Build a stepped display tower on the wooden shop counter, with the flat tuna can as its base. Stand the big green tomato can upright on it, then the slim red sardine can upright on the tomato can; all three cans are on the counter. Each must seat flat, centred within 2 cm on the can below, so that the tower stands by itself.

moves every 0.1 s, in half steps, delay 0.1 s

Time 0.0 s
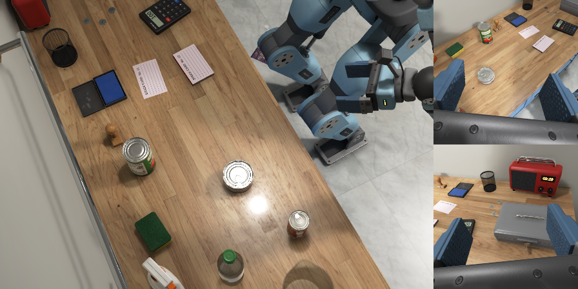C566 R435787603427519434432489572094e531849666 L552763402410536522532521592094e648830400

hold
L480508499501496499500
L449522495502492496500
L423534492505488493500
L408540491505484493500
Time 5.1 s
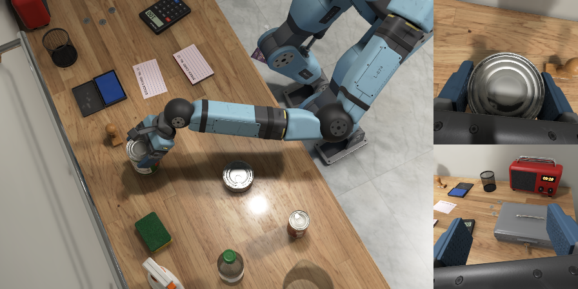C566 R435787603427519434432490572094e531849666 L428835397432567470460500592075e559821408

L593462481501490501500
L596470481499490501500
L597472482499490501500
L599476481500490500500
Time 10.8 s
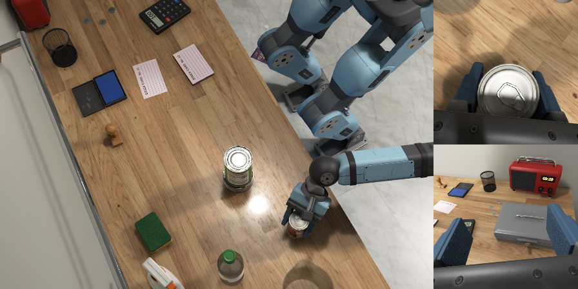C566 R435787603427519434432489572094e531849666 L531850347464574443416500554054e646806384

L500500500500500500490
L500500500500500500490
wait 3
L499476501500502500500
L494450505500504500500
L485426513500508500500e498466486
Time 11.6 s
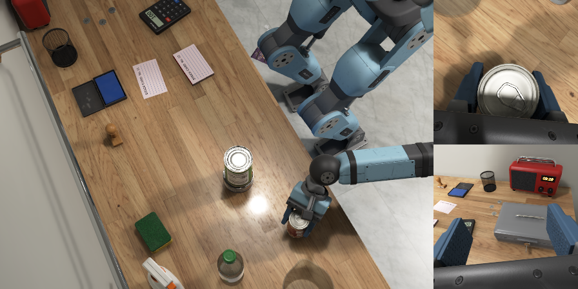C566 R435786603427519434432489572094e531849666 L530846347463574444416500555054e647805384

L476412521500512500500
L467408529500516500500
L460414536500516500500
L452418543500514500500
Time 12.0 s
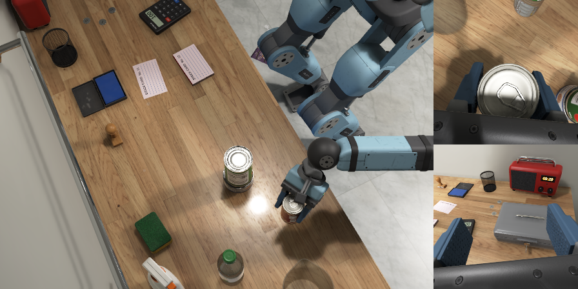C566 R435787603427519434432489572094e531849666 L524828353458574448422500563054e644800381

L448424550500514500500
L443432554500514500500
L440438556500514500500
L436448563500514500500
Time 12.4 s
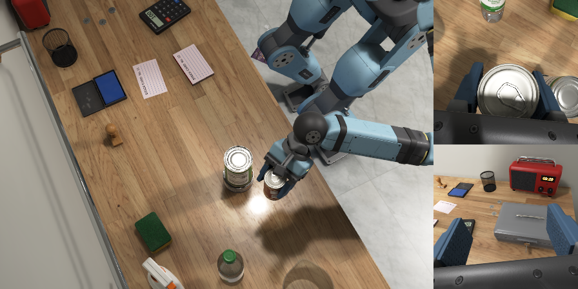C566 R435786603427519434432489572094e531849666 L512811364453574453429500571054e632804380

L433458566501514501500
L433474566501514501500
L439490563500512500500
L453506550500508500500
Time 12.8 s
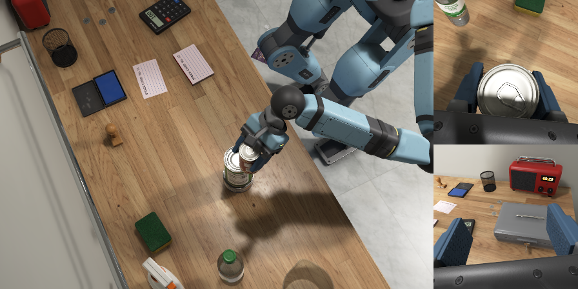C566 R435787603427519434432489572094e531849666 L498804379448575458437500578054e614810381

L470516532500506500500
L486512515
hold
hold
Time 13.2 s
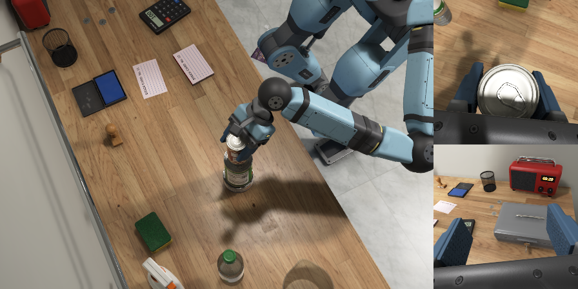C566 R435786603427519434432489572094e531849666 L492806385447575460440500580054e605813383

hold
L500500500
L500506500
L500518503500500503500
L500524503
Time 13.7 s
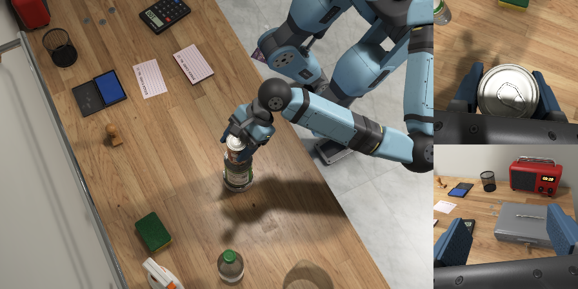C566 R435787603427519434432489572094e531849666 L492807385447575460440500580054e606813383

L500522500
L500518500
L501514501
L501508501
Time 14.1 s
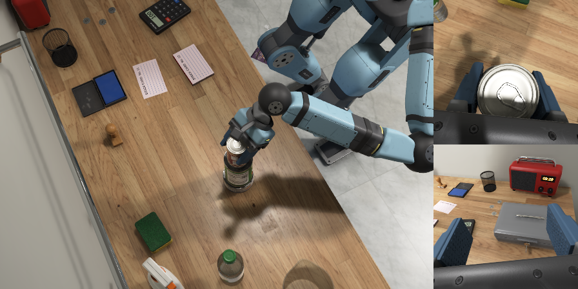C566 R435787603427519434432489572094e531849666 L492812385446574460440499580054e607815384

L500504500
L500502500500500500540
hold
L500500500
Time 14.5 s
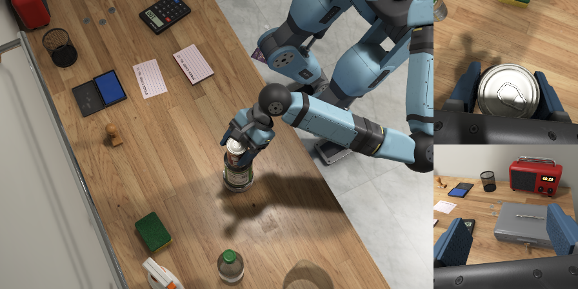C566 R435787603427519434432489572094e531849666 L492813385446574460440499580070e608815384

hold
hold
hold
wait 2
L518480511
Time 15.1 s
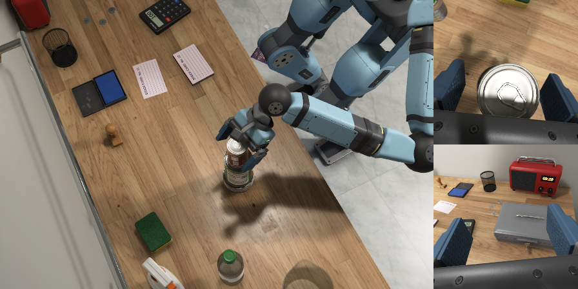C566 R435787603427519434432489572094e531849666 L492813385446574460440499580094e608815384

L537456526
L555444540
L567444550
L574454555
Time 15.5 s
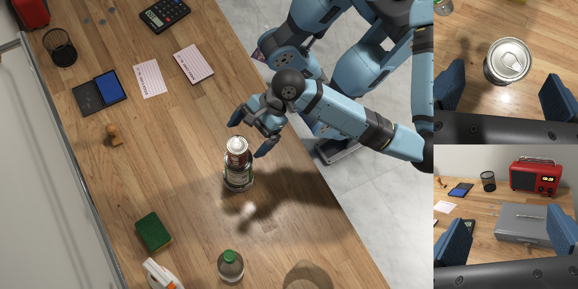C566 R435787603427519434432489572094e531849666 L501803392446574460440499580094e611812382

L574464555
L563476546
L548484535
L526492520
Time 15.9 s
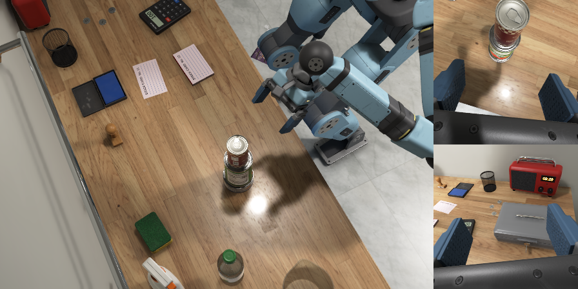C566 R435786603427519434432489572094e531849666 L516796403445574460440499580094e620808380

hold
hold
hold
hold
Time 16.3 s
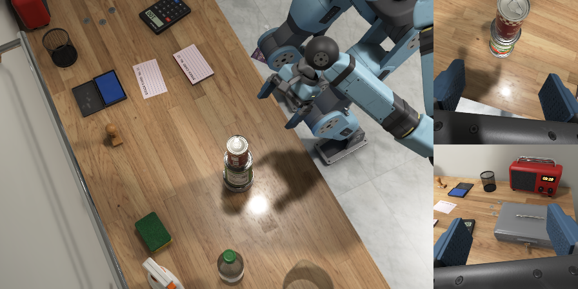C566 R435787603427519434432489572094e531849666 L518795404446574460440499580094e621807380

hold
hold
hold
hold
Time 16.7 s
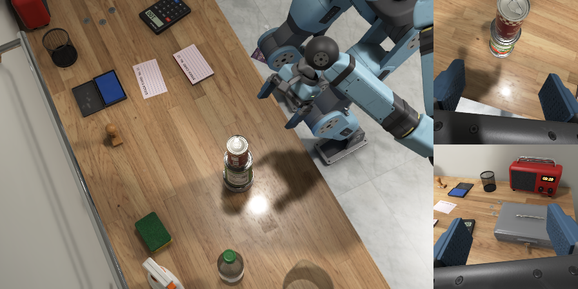C566 R435787603427519434432489572094e531849666 L518795404446574460440499580094e621807380

hold
hold
